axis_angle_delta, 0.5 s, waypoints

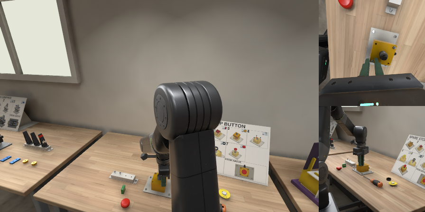R 401 250 69, 0 0 -100, 88 47 0, 14. Base. Camera -85 41 639, 85 40 -34, 43 -90 0

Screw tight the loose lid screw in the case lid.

position: -0.1 0.0 0.0; rotation: 0.00 0.00 1.00 68.0
base: 0.0 0.0 0.0
